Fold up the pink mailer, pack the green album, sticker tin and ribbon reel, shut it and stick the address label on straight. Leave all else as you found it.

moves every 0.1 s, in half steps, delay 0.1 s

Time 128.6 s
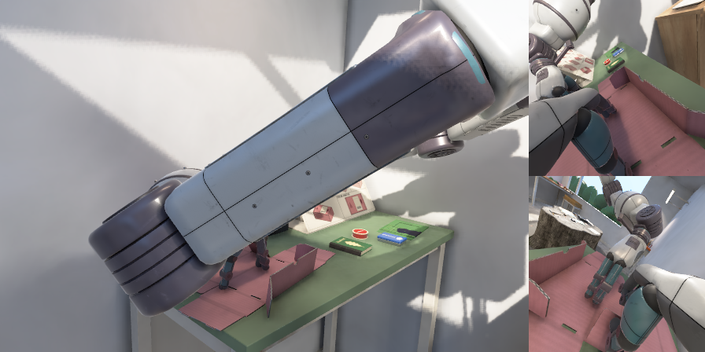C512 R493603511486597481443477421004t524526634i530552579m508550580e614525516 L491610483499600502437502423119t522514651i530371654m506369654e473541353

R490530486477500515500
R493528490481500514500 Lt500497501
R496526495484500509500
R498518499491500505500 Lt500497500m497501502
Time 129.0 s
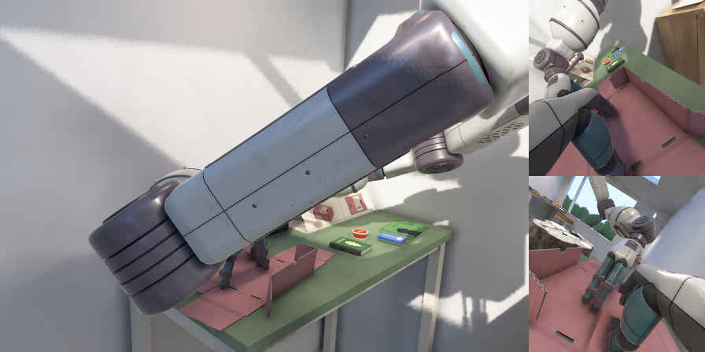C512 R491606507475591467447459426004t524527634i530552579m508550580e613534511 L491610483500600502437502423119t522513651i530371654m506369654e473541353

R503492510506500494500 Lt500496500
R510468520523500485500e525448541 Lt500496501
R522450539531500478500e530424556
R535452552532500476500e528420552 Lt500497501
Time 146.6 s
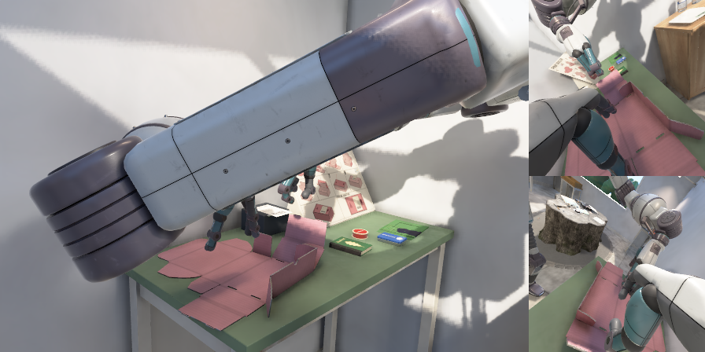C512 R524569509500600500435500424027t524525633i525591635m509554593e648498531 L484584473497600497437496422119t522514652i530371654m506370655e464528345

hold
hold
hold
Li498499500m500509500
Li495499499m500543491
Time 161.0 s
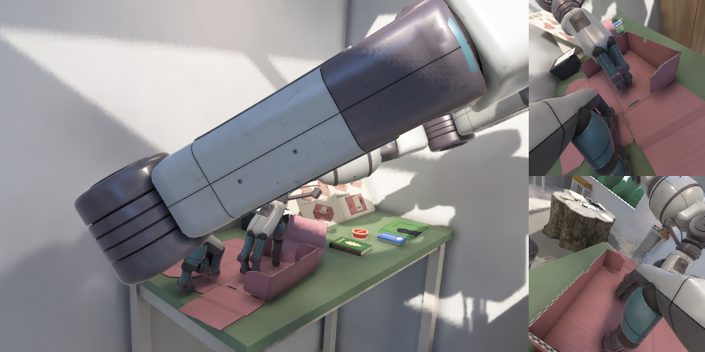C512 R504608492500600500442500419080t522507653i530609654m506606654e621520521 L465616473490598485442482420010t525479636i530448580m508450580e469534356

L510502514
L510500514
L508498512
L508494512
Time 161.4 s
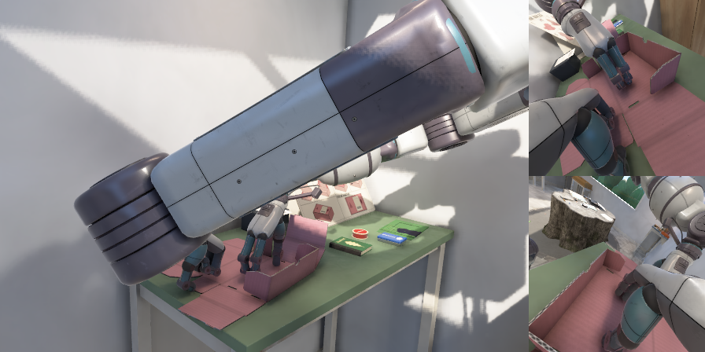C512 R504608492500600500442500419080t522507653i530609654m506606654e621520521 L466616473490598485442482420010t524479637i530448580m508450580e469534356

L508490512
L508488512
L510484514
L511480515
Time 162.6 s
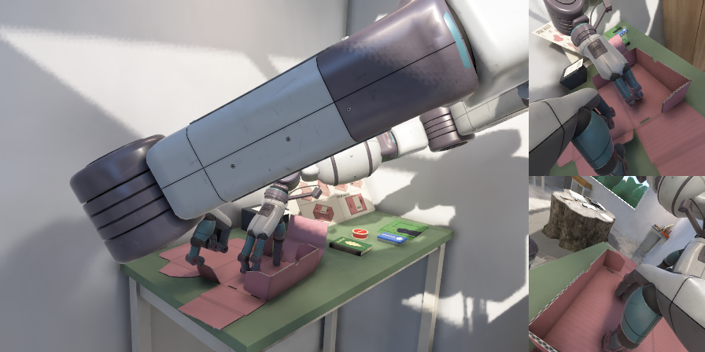C512 R504608492500600500442500419080t522507653i530609654m506606654e621520521 L470603479489598486443482420006t524476634i530448580m508450580e466529359

L518520526523502480500
L516526524527502477500
L513512529529500479500
L516502531529500479500
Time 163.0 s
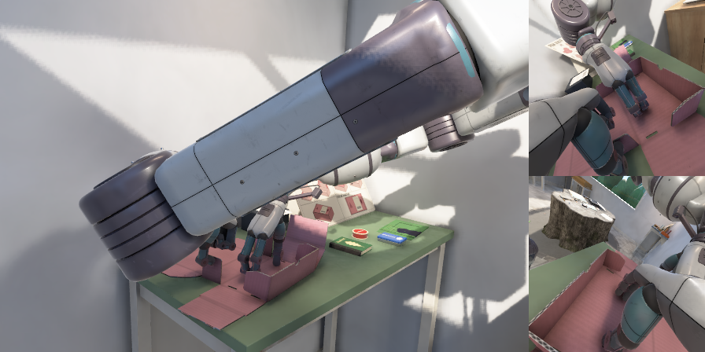C512 R504609492500600500442500419080t522507653i530609654m506606653e621520521 L475605485500600499441499419004t524473633i530448580m508450580e469535357

L518506530529500479500
L516512526529500479500
L513520523527498479500
L508524519526498482500
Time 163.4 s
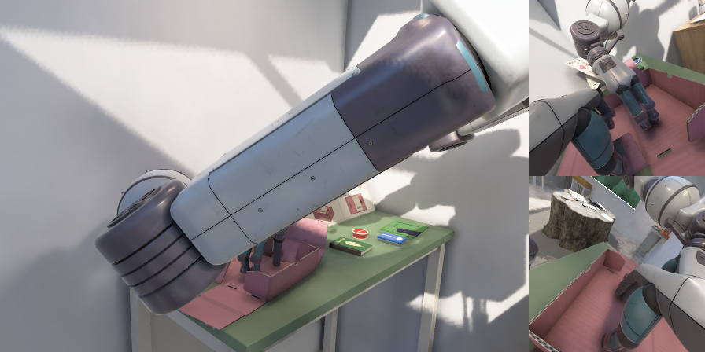C512 R504608492500600500442500419080t522507653i530609654m506606654e621520521 L479604491514597519442524422004t524474633i530448580m508450580e475543355

L507526517523500485500
L506528513519500486500e530532503
L502526508514500490500
L499520502
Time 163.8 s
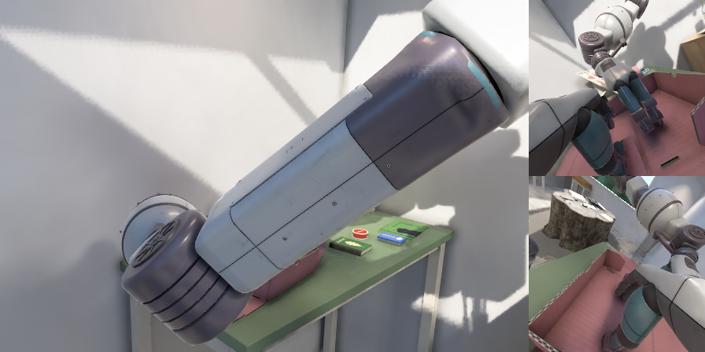C512 R504608492500600500442500419080t522507653i530609654m506606654e621520521 L482608495525591534446542427004t524473633i530448580m508450580e482551355

L494494494493500504500
L487468483477500515500
L472450469469500522500
L463452455467500523500
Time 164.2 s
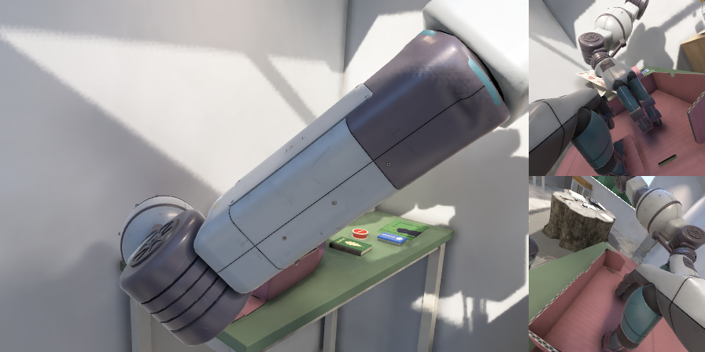C512 R504608492500600500442500419080t522507653i530609654m506606654e621520521 L481606493522593531445538425003t524473633i530448580m508450580e479549353

L458454446467500521500
L459454441467500521500
L473472425474500516500e459442456
L490496405481500512500
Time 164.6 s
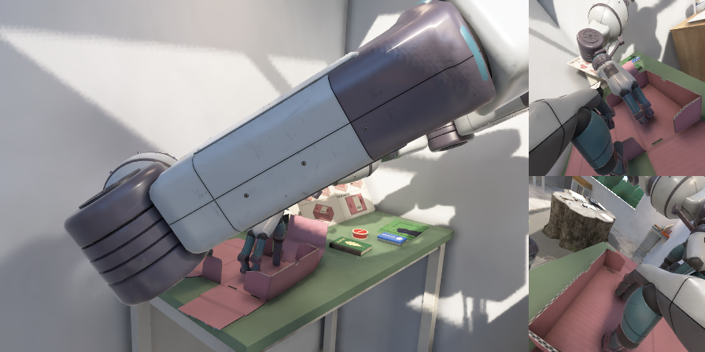C512 R504608492500600500442500419080t522507653i530609654m506606654e621520521 L473596482506599510442511420003t524473633i530448580m508450580e468534349

L500514389484500509500
L500516389484502509500
L500530396483502507500
L497548403483500507500
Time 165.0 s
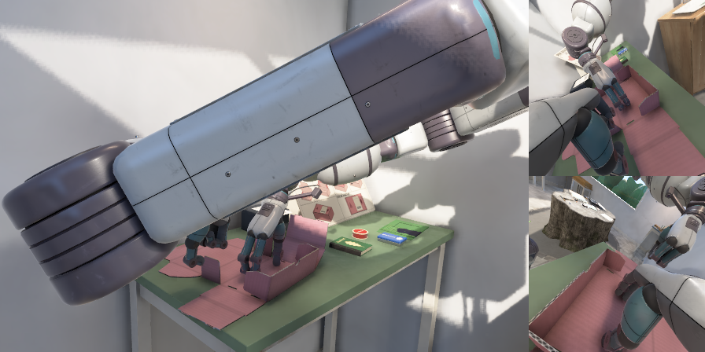C512 R504608492500600500442500419080t522507653i530609654m506606654e621520521 L471595460497600498442497419003t524473633i530448580m508450580e464527332

L496566411483500507500
L494578425486500508500
L495578456491500505500
L498572486494500502500e509516503
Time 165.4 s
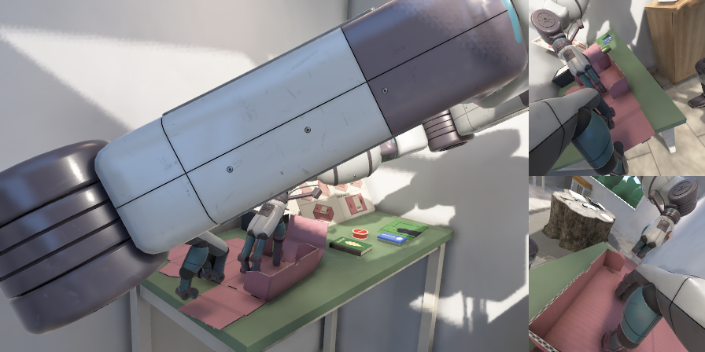C512 R504608492500600500442500419080t522507653i530609654m506606654e621520521 L471607441491599488442485420003t524473633i530448580m508450580e465526320

L499558504e507516515
L501544510
L510524520
L516506526
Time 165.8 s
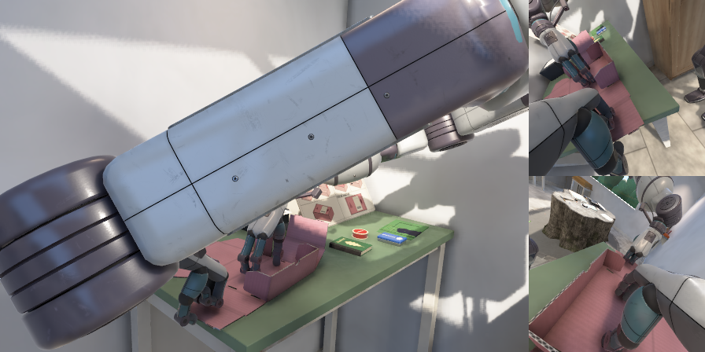C512 R504608492500600500442500419080t522507653i530609654m506606653e621520521 L471618439490598486442483420003t524473633i530448580m508450580e466530322

L513490523m500500501
L509482516
L506478513
L506480513
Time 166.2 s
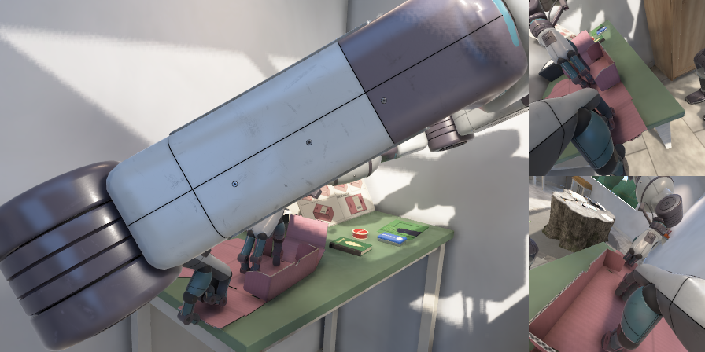C512 R504609492500600500442500419080t522507653i531609654m506606654e621520521 L473617441490598486442483420008t524477635i530448580m508450580e466530323

L507478515
L509476516
L510472520
L513472523
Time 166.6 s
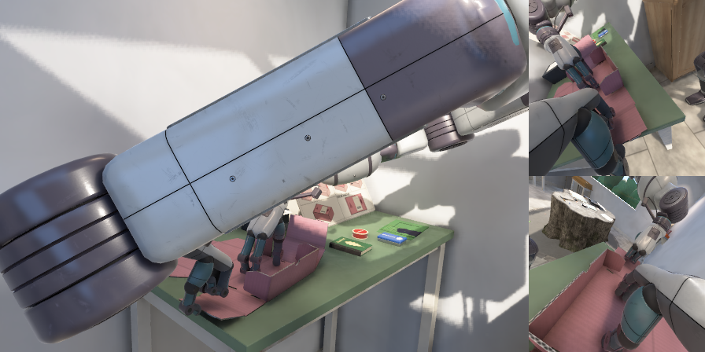C512 R504608492500600500442500419080t522507653i530609654m506606654e621520521 L473612442490598486442483420008t524477635i530448580m508450580e466529323

L514474527
L516476526
L517480528
L518484530
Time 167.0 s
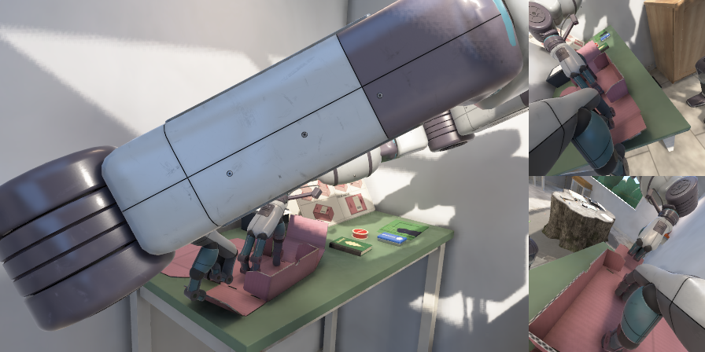C512 R504609492500600500442500419080t522507653i530609654m506606654e621520521 L476606445490598486442483420007t524476634i530448580m508450580e465528325

L518488530
L514490527
hold
L502500508
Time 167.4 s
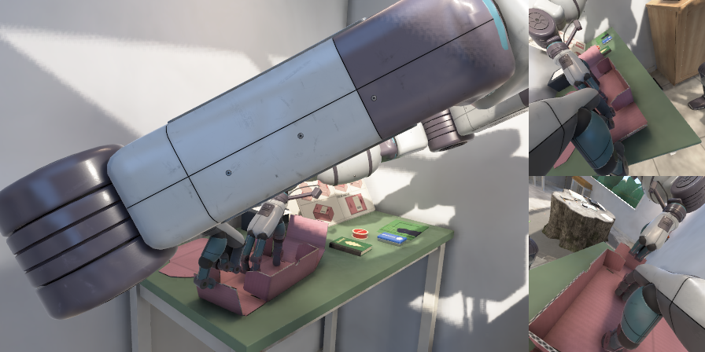C512 R504609492500600500442500419080t522507653i530609654m506606653e621520521 L479603450490598486442482420005t524474633i530448580m508450580e464528329

hold
hold
hold
hold
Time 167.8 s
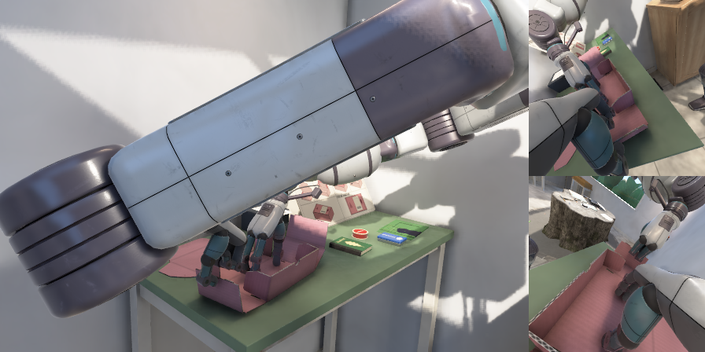C512 R504609492500600500442500419080t522507653i530609654m506606653e621520521 L480602451490598486442483420005t524474633i530448580m508450580e464528330

L494490500503500497500t503494499i501490539m501497511
L489480493506500494500t500497500i497468552
L475482474512500490500t503503500i497463544e497482451
L466498458517500487500t498505500i495470517m500497504e502484430
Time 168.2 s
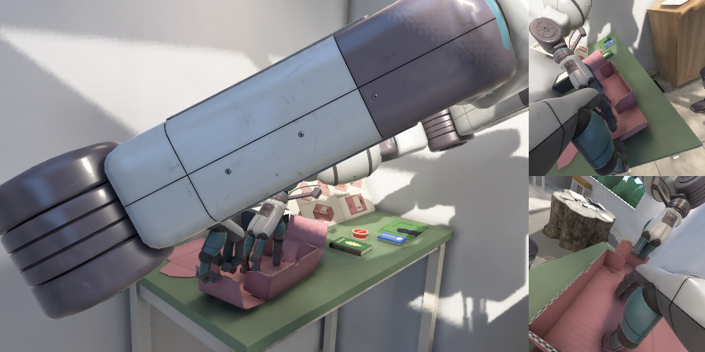C512 R504609492500600500442500419080t522507653i530609654m506607653e621520521 L479599450492599489442487420012t525471633i530429626m509448590e464527328

L461520453521500485500t500505500i496486505m500498502
L467544460521500485500t497502500
L478568477515500487500t499501500
L489576493510500491500
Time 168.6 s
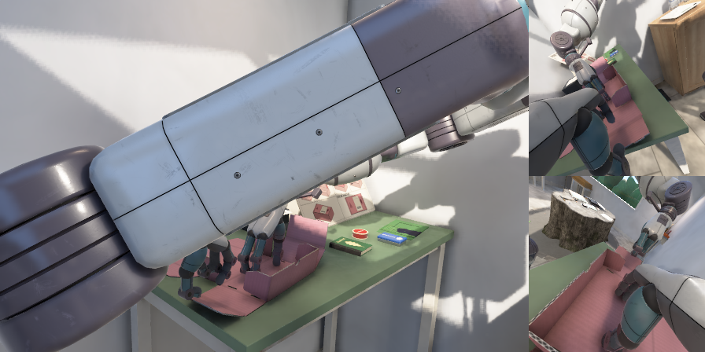C512 R504608492500600500442500419080t522507653i530609654m506607653e621520521 L473603442502600503441503419030t524477634i525408635m509446593e466526315

L497556503
L497526503
hold
hold
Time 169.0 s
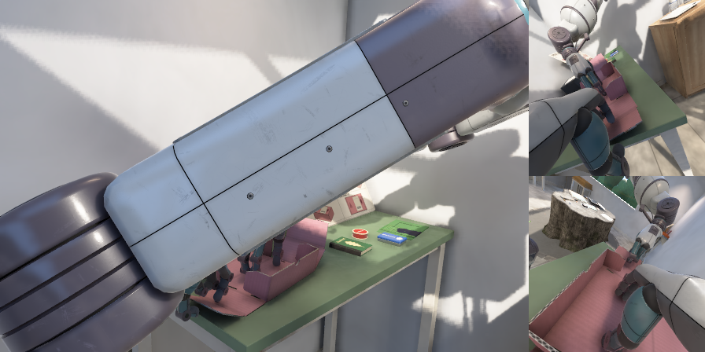C512 R504608492500600500442500419080t522507653i530609654m506607653e621520521 L473612441504600506441507419030t524477634i524408635m509446593e469531314

hold
L498506507500502500500t500496500i500503500
L500508513t500495500i500504500
L506506519i500505500
L511500524t500497500i500505500
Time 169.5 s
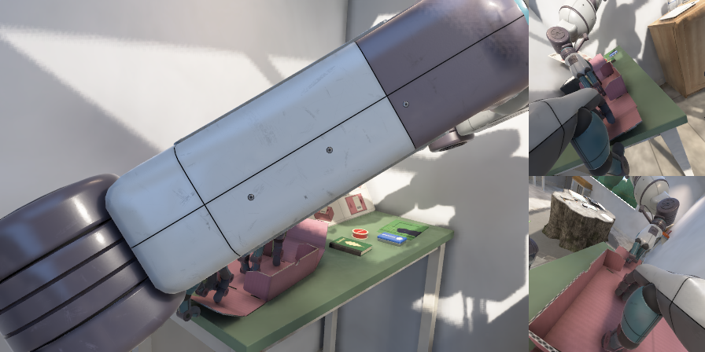C512 R504608492500600500442500419080t522507653i530609654m506607653e621520521 L473612442504600506440507420025t524474634i525410635m509446593e469532314

L514490525t500497500i501505500
L513484523t500497500i500505500
L511480522t500499500i500505500
L510482518t500502500i500505500
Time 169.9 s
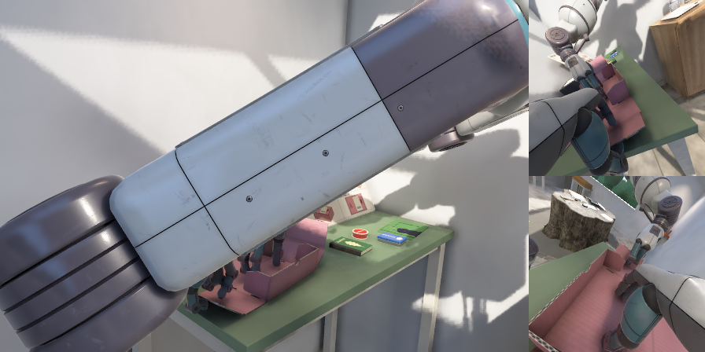C512 R504608492500600500442500419080t522507653i530609654m506607653e621520521 L476610446504600506441507420019t524470634i525417635m509446593e469532317

L507484517i501505500
L505488511i501505500
L500492508i501505500
Li500505500
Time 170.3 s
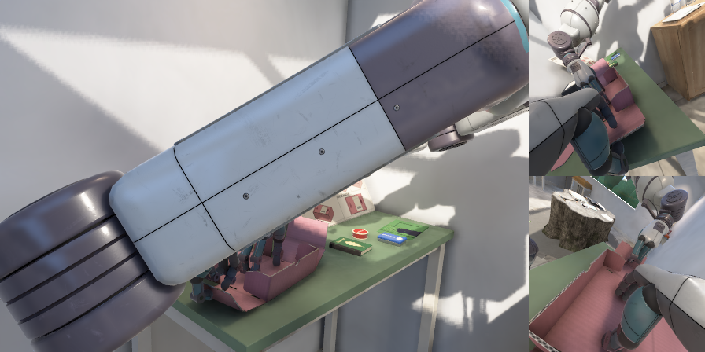C512 R504609492500600500442500419080t522507653i530609654m506607653e621520521 L478606449504600506441507420018t524472634i527423636m509446593e468532319

L496498501i500505500e494490502
L496496499t500500499i500505500
L493496498i500505500
L495502497i501505500
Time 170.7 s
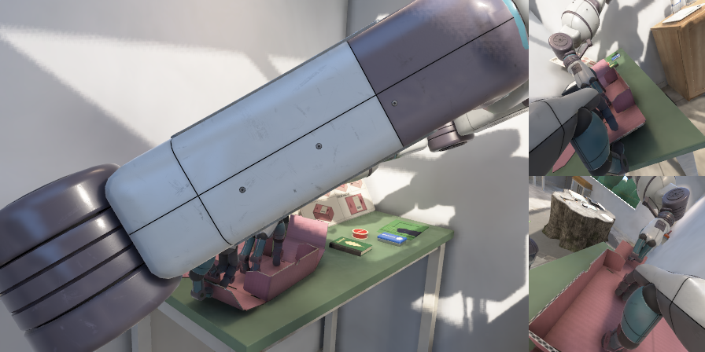C512 R504608492500600500442500419080t522507653i530609654m506607653e621520521 L478605449504600506441507420015t524473634i527429636m509446593e467530319

Lt500497500i500502499
L494502502t501490497i502506495m500500497
L493494496t502483495i503512491m500501496
L489484493t502480492i503516489m500500496
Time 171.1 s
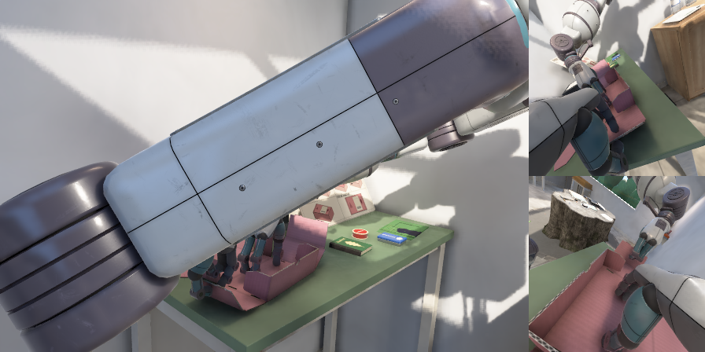C512 R504609492500600500442500419080t522507653i530609654m506607653e621520521 L478605448504600506441507420008t524469633i528434634m509445592e467530318

L496470499i502511493m500500496
L500460508t502482492i504517491m500500496
L510450520t502481492i504519490m500500496
L518448530t502481491i504520488m500500496
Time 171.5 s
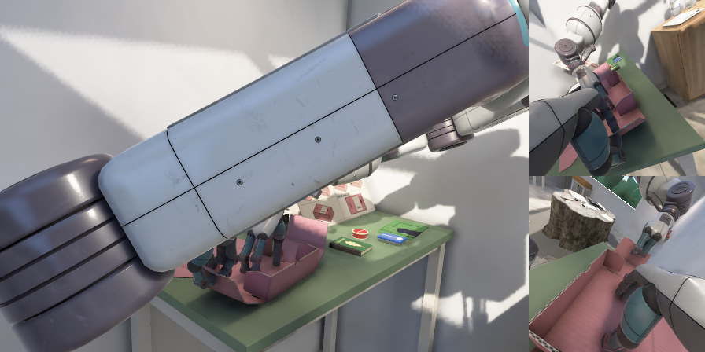C512 R504609492500600500442500419080t522507653i530610654m506607653e621520521 L478599449505600506440508420000t525460632i529438632m509446586e466528317

L523450541i505520486m500500496
L527458546496500501500i505520484m500500496
L525468542491500505500
L521478535486500510500t503479489i505520483m500499498
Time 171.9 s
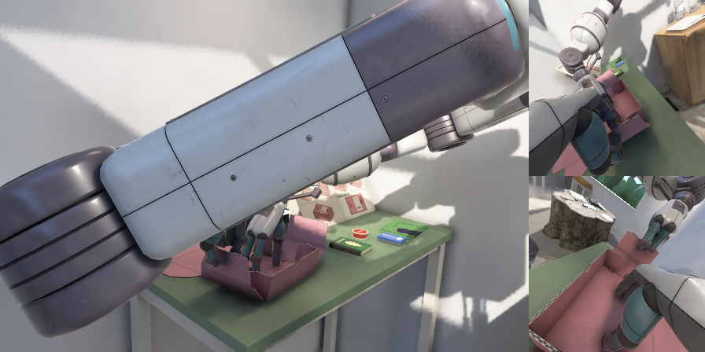C512 R504608492500600500442500419080t522508653i530610654m506607653e621520521 L483591456505600506440507420000t524458633i528439635m509446581e465528324

L518482532483500513500
L518484532481500514500
L525480541483500513500
L529484546486500510500e495490573
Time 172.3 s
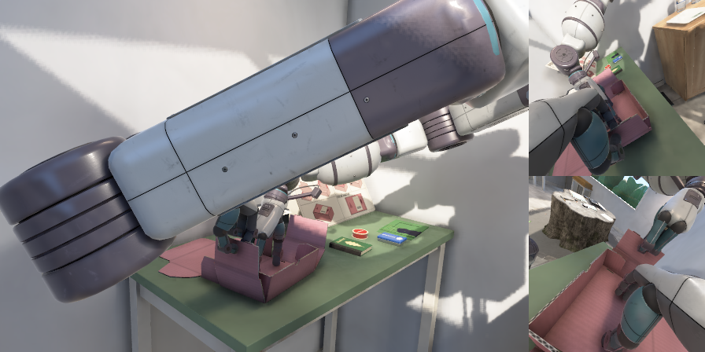C512 R504608492500600500442500419080t523508653i531610654m506607653e621520521 L488588462497600495440495420000t524457633i528439635m509445579e463527335

L521486533492500507500t503480488i505519484m500499499e496492549
Le497492524
L501490504
hold
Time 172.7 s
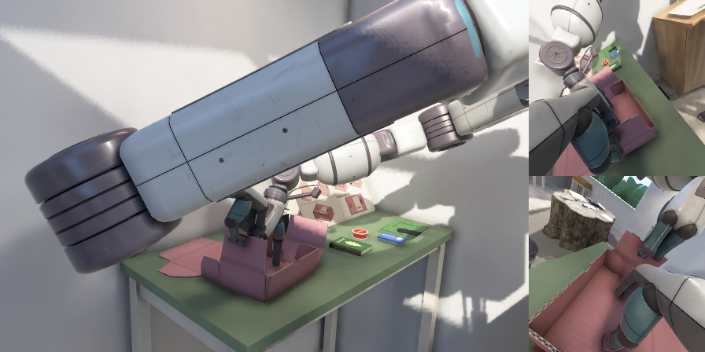C512 R504608492500600500442500419080t523508653i530610654m506607653e621520521 L491587468492599489441486421000t524457634i528439635m509444579e463526344

hold
L487500483501500498500t501489494i502510492
L472500464506500494500t500499500i500501500
L468504457512500490500t500501500i500499500
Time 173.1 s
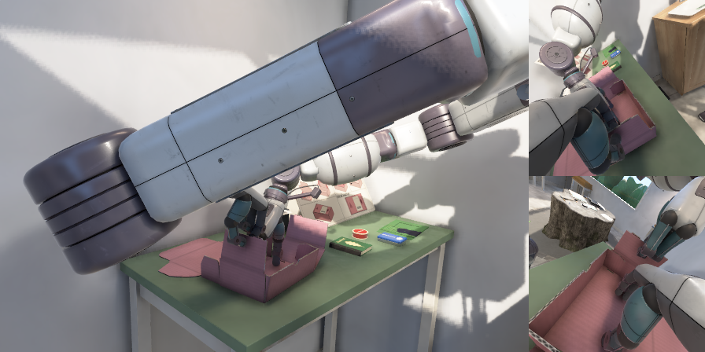C512 R504608492500600500442500419080t523508653i530610654m506607653e621520521 L491587467492599490441487420000t524457633i528439635m509444578e463526343

L472508464517500487500
L476514470518500484500t500501499
L475516472516500485500t500501499i499499500
L471522467512502490500t501505500i499495501m500500501
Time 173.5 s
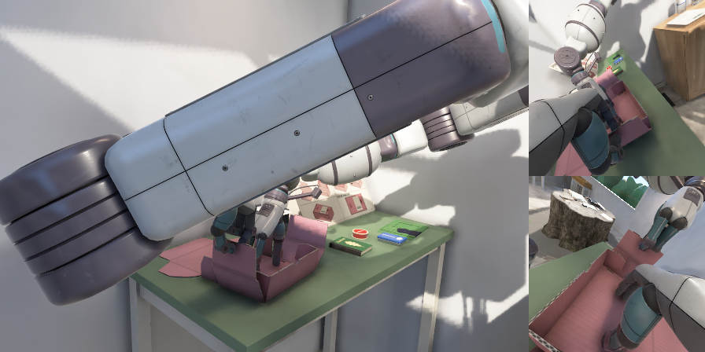C512 R504608492500600500442500419080t522507653i530610654m506607654e621520521 L486587459500600501440501420000t524459634i528437636m509444578e464526329

L468528464t501508499i498486500m500501506
L472526471t500509500i498485499m500502509
L480516481t500509501i499486499m500502509e499490482
L489486493t500507500i499490499m500500507
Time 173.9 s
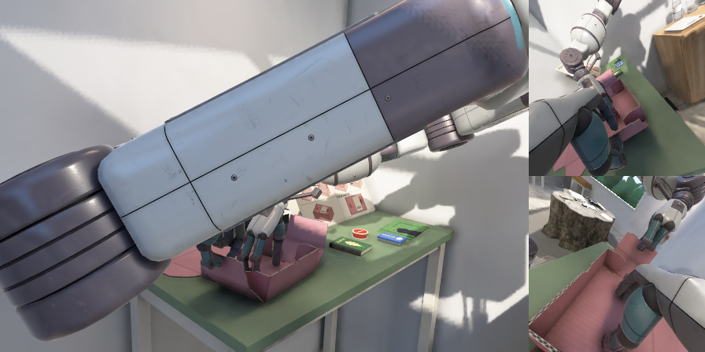C512 R504608492500600500442500419080t522507653i530610654m506607654e621520521 L481592452505600506440508420011t524467633i526425636m509445584e465527320

L492458500t500503500i499494500m500500505
L486440515498500501500t500500499
L475442527496500501500t500498500m500500502
L455452551494500502500t500497500
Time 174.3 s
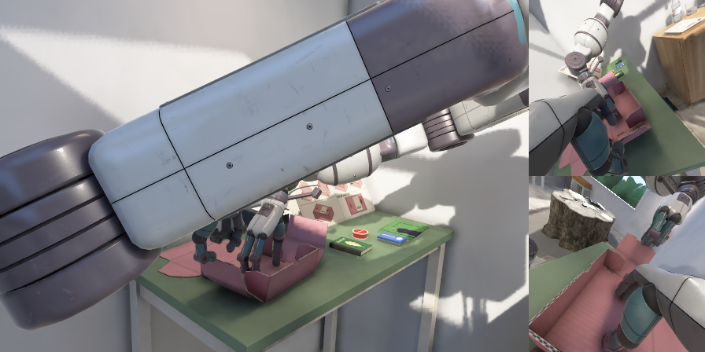C512 R504608492500600500442500419080t522507653i530610654m506607654e621520521 L479585452504600506440507420021t524472633i525415635m509446592e463523319

L438468571491500505500t500497500
L434488587492500507500
L444508590490500507500e492496605
L469542583490498507500e501506598
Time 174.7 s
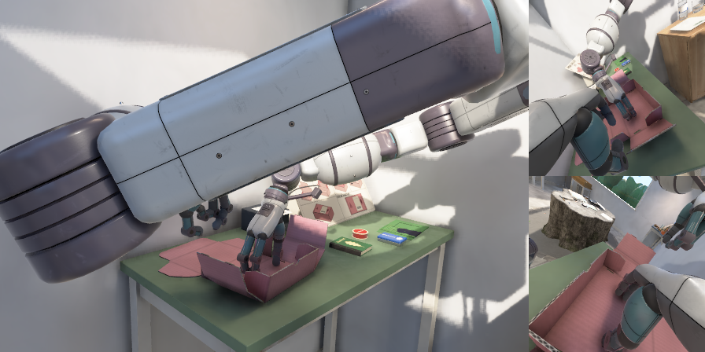C512 R504609492500600500442500419080t522507653i530610654m506607654e621520521 L469577464501600501440502420018t524469633i525415635m509446593e461522334

L493570573492498507500e512518586
L511592564492500509500e521530575
L514588559494500508500e523528568
L512560538495500506500
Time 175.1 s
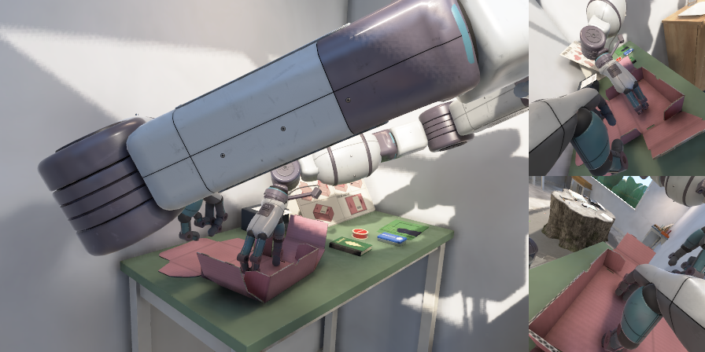C512 R504608492500600500442500419080t522507653i530610654m506607654e621520521 L466589478498600495440494420018t524469633i525415635m509446593e463525353

L503526516
hold
hold
hold
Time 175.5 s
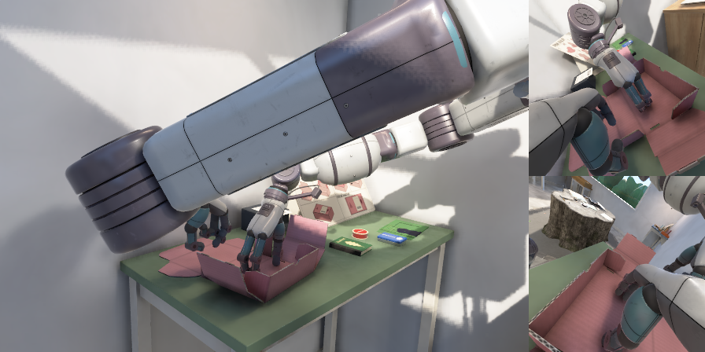C512 R504608492500600500442500419080t522508653i530610654m506607653e621520521 L468596483495600492440491420018t524469633i525415635m509446593e465527359

L495520504t500498500i501504500
L493536504t500496500i501505500
L495544504i501505500
L495540504t499497500i500505500
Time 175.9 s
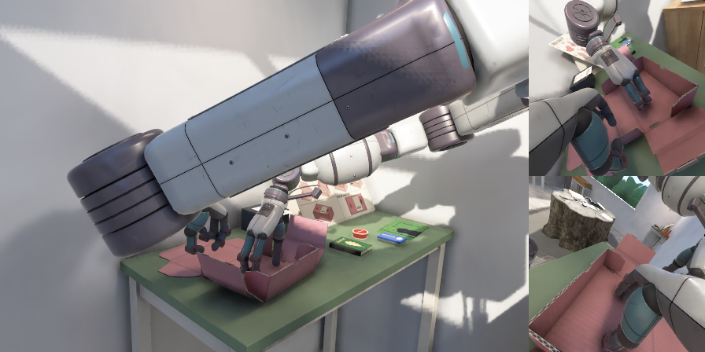C512 R504608492500600500442500419080t522507653i530610654m506607654e621520521 L467599482495600493440491420014t524467633i526418635m509446593e466528359

L494538502i500505500
L496536501t500498500i501505500
L497524503t500497500i500505500
Lt500497500i500505500
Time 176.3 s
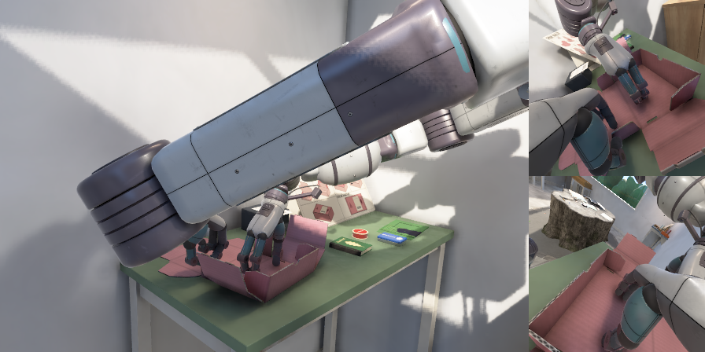C512 R504608492500600500442500419080t522507653i530610654m506607654e621520521 L467606482495600493440491420008t524464633i527425635m509446593e468531360

Lt500496500i500505500
Lt500496500i501505500
Lt500496500i500505500
Lt500496500i500504500
